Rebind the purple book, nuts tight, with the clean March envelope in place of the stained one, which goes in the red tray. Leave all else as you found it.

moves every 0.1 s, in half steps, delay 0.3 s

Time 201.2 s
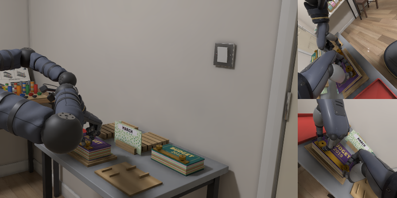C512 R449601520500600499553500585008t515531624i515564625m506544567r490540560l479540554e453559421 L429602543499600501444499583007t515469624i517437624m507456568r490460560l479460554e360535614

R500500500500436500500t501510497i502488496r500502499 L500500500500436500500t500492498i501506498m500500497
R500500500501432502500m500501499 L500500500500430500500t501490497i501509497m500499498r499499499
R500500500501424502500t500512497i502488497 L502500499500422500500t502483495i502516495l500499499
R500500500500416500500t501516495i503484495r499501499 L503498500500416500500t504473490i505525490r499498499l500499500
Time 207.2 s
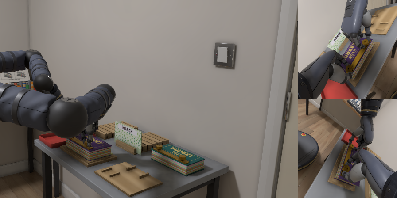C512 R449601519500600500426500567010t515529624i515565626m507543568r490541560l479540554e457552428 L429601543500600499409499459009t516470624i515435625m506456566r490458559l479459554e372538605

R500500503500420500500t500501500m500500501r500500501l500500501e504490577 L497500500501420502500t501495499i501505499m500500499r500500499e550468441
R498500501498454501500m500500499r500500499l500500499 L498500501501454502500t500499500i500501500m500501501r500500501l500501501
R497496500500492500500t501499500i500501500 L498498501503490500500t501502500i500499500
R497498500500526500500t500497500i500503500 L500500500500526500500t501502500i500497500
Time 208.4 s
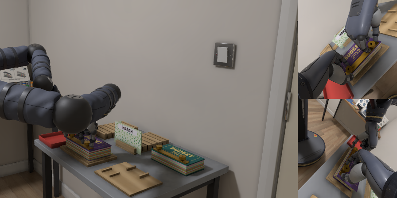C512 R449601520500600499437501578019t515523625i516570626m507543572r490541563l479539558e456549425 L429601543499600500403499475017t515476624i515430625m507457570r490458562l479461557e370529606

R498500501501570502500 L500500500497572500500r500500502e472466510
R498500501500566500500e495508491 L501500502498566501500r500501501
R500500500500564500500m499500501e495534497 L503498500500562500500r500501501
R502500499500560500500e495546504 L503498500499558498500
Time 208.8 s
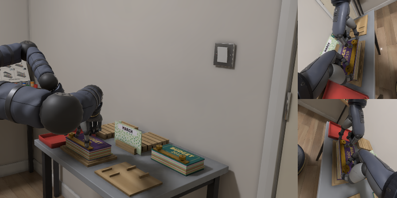C512 R448601520500600500492500600019t515523625i515570626m507543573r490541565l479539559e454546416 L428601542499600500406499534018t515476624i515430625m507457573r490458564l478461559e361525612

R501500502500556500500e497548513 L503498500499554498500r500501501e496528508
R501500502500554500500e498548520 L501500502500554500500e495570519
R501500502500558500500 L498502501500560500500e498596517
R500500500500572500500 L498500501500574500500e509604505
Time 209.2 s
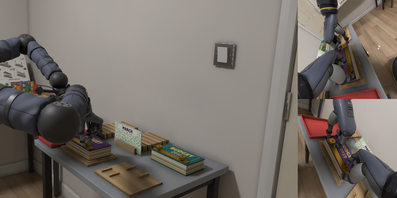C512 R448601519500600500531500595018t515523625i515570626m506543574r490541566l479539559e453552416 L429601543499600500425499567018t515477624i515430625m507457574r490459565l478461560e360520611

R498500501499586498500t500504500i500496500 L498500501500586500500t500497500i500503500
R498500501499590498500t500506499i501494499 L500500500500592500500t500495500i500505500
R500500500500588500500t502524493i504476493m500500498r500500499l500500498 L502500499499590498500i500505500
R500500500498562501500t500505499i500495499m501500500r500499500l501500500 L499500498499562498500t501489497i502511497l501500499
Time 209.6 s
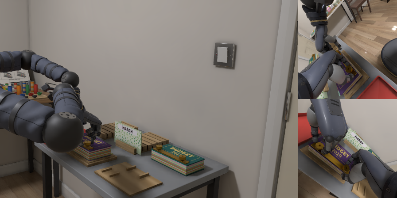C512 R448601520500600500578500563017t515524625i515570626m506543574r490541566l479539559e454561427 L429601543499600501473499596017t515476624i515430625m507457574r490460566l478461560e363541612

R499500498497528500500t502522492i503477491m500500498r500500499l500500499 L497500500500526500500t503472489i505528488m500500497r500500497l501500497
R499500498499490498500t505538481i506463480m500500497r500500497l500500497 L497500500503490500500i505528488
R499500498500460500500t506541478i507461478l500500497 L497500500503462500500t503468486i505532485m500500497r500500497l501500497e477484519
R499500498498432501500t506538481i506464481m500500497r500500497e498476432 L498498501502434499500t505465483i507535482m500500497r500500497l501500498
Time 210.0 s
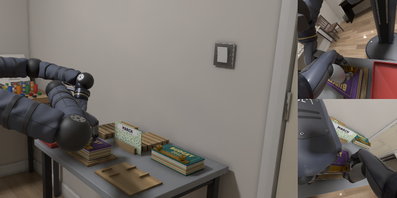C512 R449601520500600500597500523009t515530624i516564625m506543573r491540565l479539559e455566440 L429601543500600500518501598008t516469623i516436625m507457573r490460565l479461559e370546606

R500500500498412501500t504533485i506468485m500500497r500500497l501501498 L501498502500412500500t506468485i506532484m500500497l501500498
R500500500500414500500t501526489i505473489m500500497l501501498 L500498500499414498500t507472489i504528488m500500497r500500497l500500498e455450527
R499500498503428500500t498519493i503481493m500500497r499500497l501501498e490478438 L499498498499430498500t506478492i503522492m500500497l500500498e478426511
R500500500503438500500t497513496i502486496m500500497l500500498 L502498499500438500500t506485495i502515495m500500497r500499497l500500498e494400492
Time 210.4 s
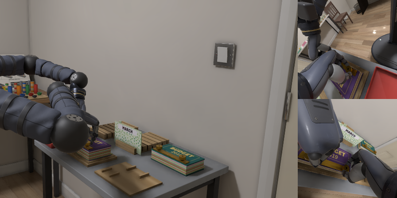C512 R449601520500600499578501563007t518532623i515563625m506543569r491540561l479539555e454562428 L429601543499600501474499597007t513469623i516437624m507457569r490460561l479461555e363541612

R500500500501440502500t497508498i502490497m500500497r500501497l500500498e496466467 L500500500500440500500t506491497i502510497m500500497l500499498e503400482
R499500498500442500500t497504499i501495499m500500497r500501498e501456476 L497500500498444501500t504494498i501506498m500500497r500499498e503434485
R500500500500446500500t498504499i501495499m500501498l500501499e503452485 L497500500498446501500t502496499i500504499m500499498l500499499
R500500500500448500500t499505499m500501500r499502500e504460492 L500500500500446500500t502492498i501509497r499499499l500499499
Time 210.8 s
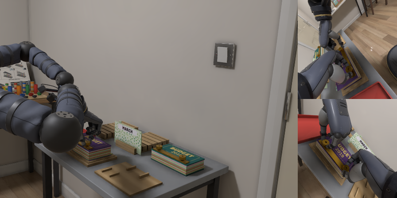C512 R448601520500600500539500592008t516531624i515564625m506544565r490540558l479540553e453556418 L429601543500600501432499573008t515470623i515437625m507457565r490459558l479460553e360523611

R502500499501444502500 L500500500500442500500t502484495i503517494m500499500
R502500499501434502500t499505499r500501500 L500500500500432500500t503473489i505528488l500499500
R501500502500424500500t499503499i501495499m500500501l500500501 L501500502500424500500t504467485i506533484r500499500
R498500501500416500500t499504499i501494499r500500501 L501498502500416500500t505466484i506535482r500499499
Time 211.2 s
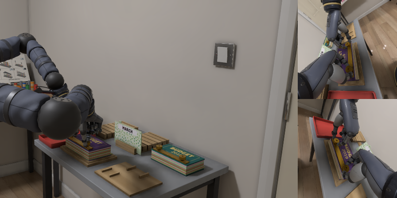C512 R448601519500600500499500600009t515530624i515565625m506544564r490542557l478541552e454549416 L429601542499600500409499541008t516469623i515436625m507456563r490458557l478459551e361520610

R500500500500406500500t499506498i501493498 L500500500500404500500l500500499e561516460
R500500500500396500500t499503499i501495499m500500501 L502500499500396500500t505470487i505530486m500500499
R500500500500392500500m500500502r500499501l501499501e516508588 L501500502500392500500t504475490i504525490e577512434
R498500501500392500500t499504500i501494499 L501500502501392502500t503480493i503519493
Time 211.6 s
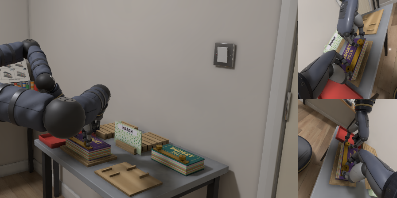C512 R449601520500600500442500582009t515530624i515565625m506544565r490543558l478541553e456551424 L429601543500600499402500480007t516468623i516437624m507455563r490457556l478458551e369526606

R498500501500398500500t499506499i500493498e508492595 L500500500501398502500t503486496i501513496
R500500500500416500500t499505499i500495499 L500500500501416502500t503492498i500508498
R500500500500450500500t500502499i500499500m500500499e501486546 L499500498501450502500t501498500i502502500
Rt500499499i501502500 L499500498t500501500i502500500
